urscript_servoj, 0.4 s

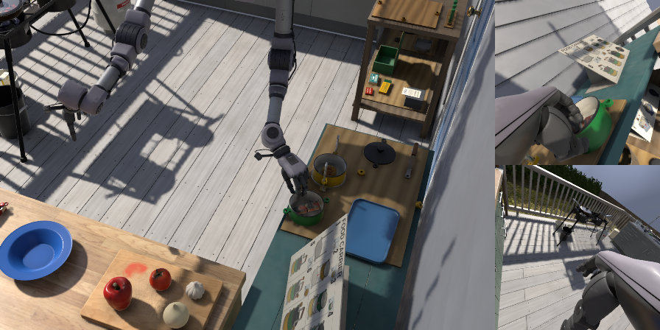R joints 53 6 33 -20 -109 142, 576 -419 260, 13 -3 -99, -84 -53 -9, 96, tips 15 -12 123, 26 105 124, 5 106 125, -16 106 122, -40 102 103. L joints 9 2 50 -80 -38 106, 532 369 64, 28 29 -91, -63 -66 -41, 28, tips 15 -25 124, 22 -68 125, 5 -69 125, -11 -40 66, -27 -38 59. Torso joints 708. Base. Camera 1830 454 1500, -69 -14 -71, -20 98 1
servoj([0.9201, 0.1054, 0.5823, -0.3468, -1.8949, 2.4738]) # right
rq_move(0) # right
set_thumb([0.015, -0.012, 0.123]) # right
set_index([0.026, 0.105, 0.124]) # right
set_middle([0.005, 0.106, 0.125]) # right
set_ring([-0.016, 0.106, 0.122]) # right
set_little([-0.040, 0.102, 0.103]) # right
servoj([0.1511, 0.0368, 0.8668, -1.3894, -0.6694, 1.8440]) # left
rq_move(180) # left
set_thumb([0.015, -0.025, 0.124]) # left
set_index([0.022, -0.068, 0.125]) # left
set_middle([0.005, -0.069, 0.125]) # left
set_ring([-0.011, -0.040, 0.066]) # left
set_little([-0.027, -0.038, 0.059]) # left
set_torso([0.708])
set_base([0.000, 0.000, 0.0000])

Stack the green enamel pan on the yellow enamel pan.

servoj([0.1845, 0.0464, 0.7507, -1.4873, -0.6489, 1.9770]) # left
rq_move(181) # left
set_middle([0.005, -0.068, 0.125]) # left
